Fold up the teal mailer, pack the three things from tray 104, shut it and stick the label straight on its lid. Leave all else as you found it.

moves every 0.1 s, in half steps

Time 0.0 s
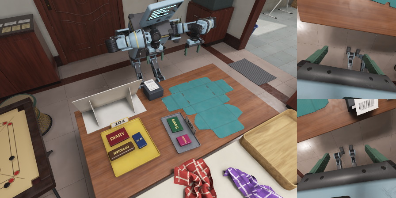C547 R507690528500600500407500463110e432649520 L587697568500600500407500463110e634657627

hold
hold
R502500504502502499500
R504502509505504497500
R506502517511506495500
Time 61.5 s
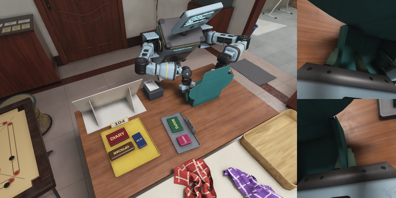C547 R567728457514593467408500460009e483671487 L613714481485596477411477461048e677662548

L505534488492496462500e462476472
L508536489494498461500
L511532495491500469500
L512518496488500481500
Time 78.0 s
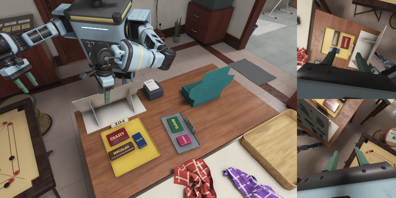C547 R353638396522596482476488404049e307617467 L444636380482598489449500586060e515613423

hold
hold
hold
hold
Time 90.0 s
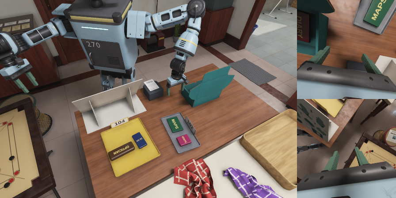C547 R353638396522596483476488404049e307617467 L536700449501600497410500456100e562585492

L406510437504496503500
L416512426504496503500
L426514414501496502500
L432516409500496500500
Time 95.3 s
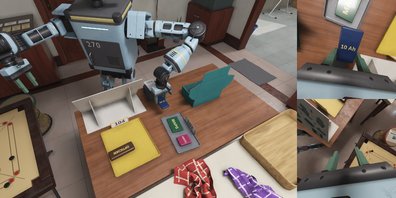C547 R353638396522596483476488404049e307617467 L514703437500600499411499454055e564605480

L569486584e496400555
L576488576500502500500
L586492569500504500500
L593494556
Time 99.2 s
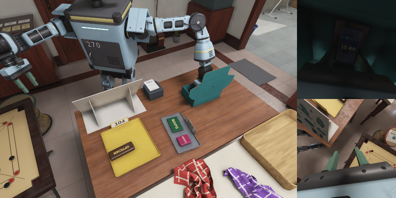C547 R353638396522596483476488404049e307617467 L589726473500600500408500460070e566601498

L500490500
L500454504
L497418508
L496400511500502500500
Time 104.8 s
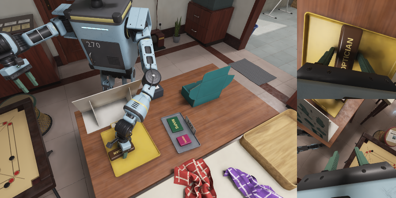C547 R353638396522596482476488404049e307617467 L453727358481598490452500588073e499652429

hold
L500500500499500498476
hold
hold
hold
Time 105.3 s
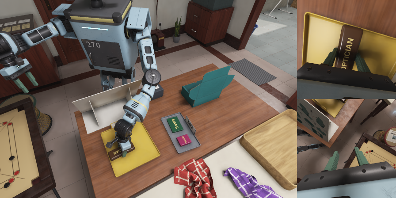C547 R353638396522596483476488404049e307617467 L453727358482598490452500588055e499652429

L500494500
L500468500500500500491e520482495
L501438502e535470494
L509424509
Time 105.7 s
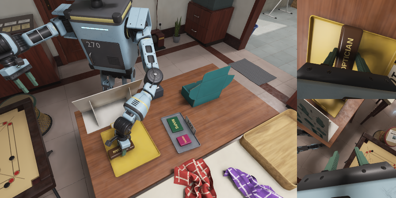C547 R353638396522596483476488404049e307617467 L453721358482598489452501588055e503649428

L518428522
L539450547
L560472571
L571486585
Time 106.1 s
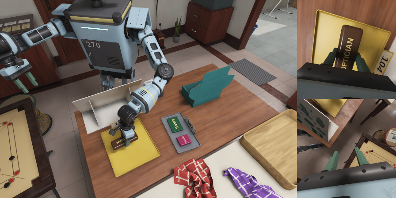C547 R353638396522596483476488404049e307617467 L461710367483598489452501588055e520645433

L572488587501502502500
L571490588e595472560
L571490588
L572490587502502499500
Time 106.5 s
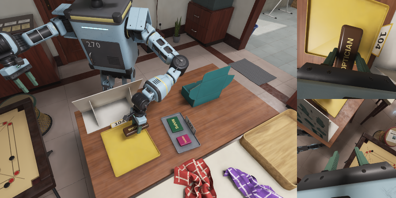C547 R353638396522596482476488404049e307617467 L476707386482598489452501588055e540640446

L572492587
L572490587500502500500
L572488587501502502500
L571488588501502502500
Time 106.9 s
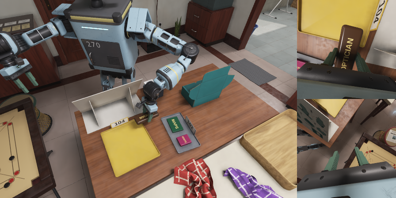C547 R353638396522596483476488404049e307617467 L492705405482598490454501589055e556629462

L570488586500502500500
L571490585502504499500
L572490587
L572488587
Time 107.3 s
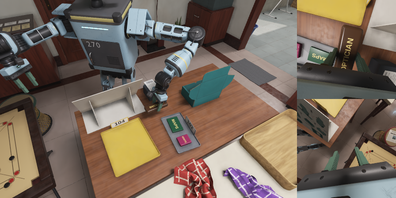C547 R353638396522596483476488404049e307617467 L507703423482598490455500589055e564612478

L572488587500502500500e511416575
L573488584e503418572
L574490581500502500500
L582490575
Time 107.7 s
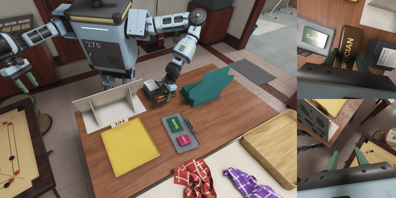C547 R353637396522596482476488404049e307617467 L522701441482598490456501590055e565594493

L588496570503502501500
L597496556e488454548
L603498549500504500500e492476551
L605500544e495492552
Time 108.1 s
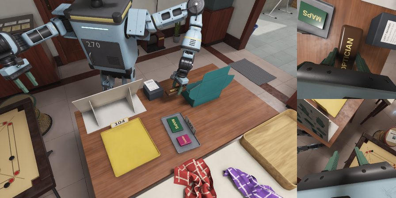C547 R353637396522596482476488404049e307617467 L543700454481598490457501590055e562584504

L606502541502504499500e498508550
L605500539
L605500539
L606500541
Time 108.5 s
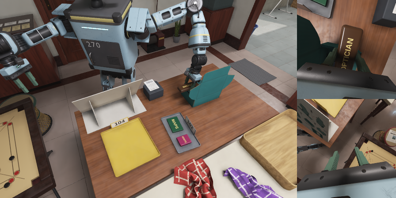C547 R353638396522596482476488404049e307617467 L565701463481598491458500591055e562586515

L605500539502504499500
L601500537
L591502535
L559500524500502500500
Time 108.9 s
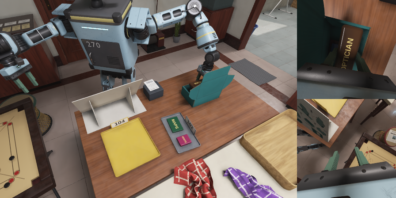C547 R353638396522596483476488404049e307617467 L587701471481598492460500592055e563593520

L527500509
L507500501
hold
hold
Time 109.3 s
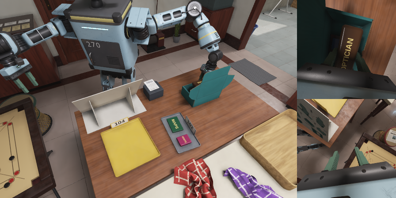C547 R353638396522596483476488404049e307617467 L590701472481598492461500592055e563595520

hold
L502530495
L504560491
L504570491
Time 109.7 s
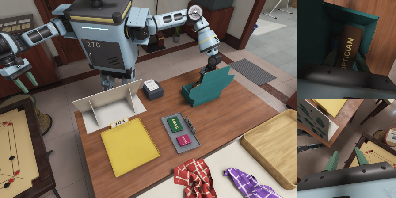C547 R353638396522596483476488404049e307617467 L591709471480598492461500592055e565599517

L505562493
L503548496
L502536499
L500532500
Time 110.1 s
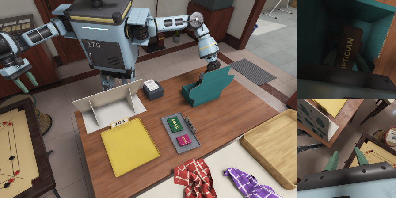C547 R353638396522596482476488404049e307617467 L591719470481598492461500592055e566607512

L500528500
L500518500
hold
hold
hold
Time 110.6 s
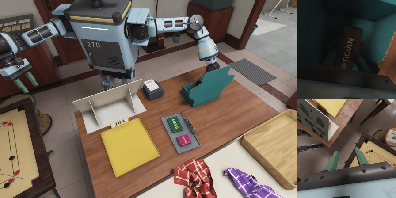C547 R353638396522596483476488404049e307617467 L591722470481598491461501592055e567609511

L500500500500500500500
hold
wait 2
L500500500500500500515
hold
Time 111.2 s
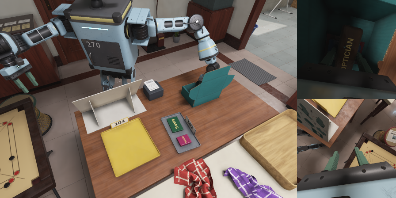C547 R353638396522596483476488404049e307617467 L591722470481598491461501592069e567609511

hold
hold
L500498500
L499468503
L496428509
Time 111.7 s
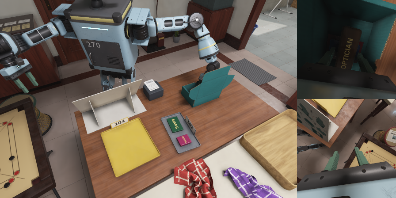C547 R353638396522596483476488404049e307617467 L591718470481598491461501592070e566607512

L496404515
L501400515
L516402519497500499500
L534406523494500501500
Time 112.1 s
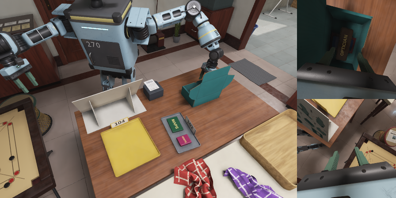C547 R353638396522596483476488404049e307617467 L593697474482598490461502592070e562595522

L544408530492500502500
L546408530492500502500
L546408530491500500500e483478529
L546410529491500500500e485480523
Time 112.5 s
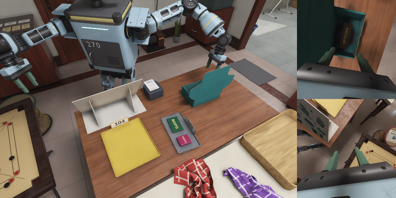C547 R353638396522596483476488404049e307617467 L603677481482597484461508592070e558590531

L543412528492500502500e488484517
L540418527492500502500e492488511
L530444519494500501500
L515472508
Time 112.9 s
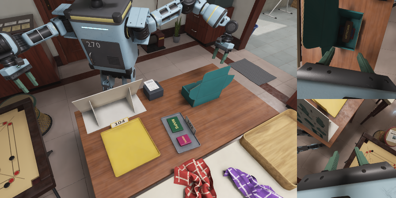C547 R353638396522596483476488404049e307617467 L611662486481596479461512591070e556587534

hold
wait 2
L500500500
hold
hold
